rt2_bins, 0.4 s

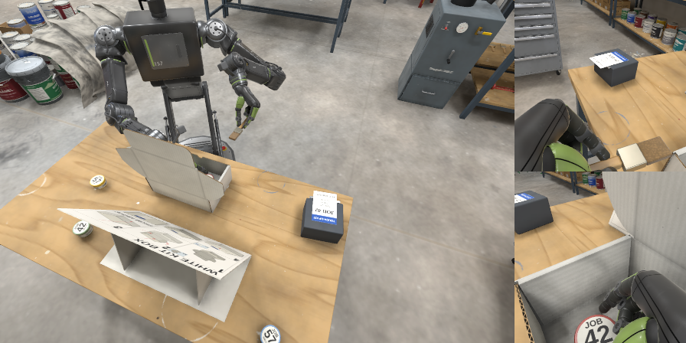R 637 92 31, -7 63 -77, 99 12 0, 39, tips 15 10 124, 15 83 125, 6 44 72, -10 40 63, -22 40 57. L 511 254 163, 49 -38 -79, -62 -79 -1, 2, tips 17 -34 125, 16 -55 125, 6 -45 63, -11 -43 56, -22 -42 51. Base. Camera 1209 153 767, -61 14 -78, 21 98 1

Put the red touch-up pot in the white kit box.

0 127 128 139 128 128 128 153 128 128 128 128 128 128 128 128 128 128 128 130 128 127 129 128 128 128 128 128 128 255 128 128 128 128 128 128 128 128 128 128 128 128 128 128 128 128 128 128
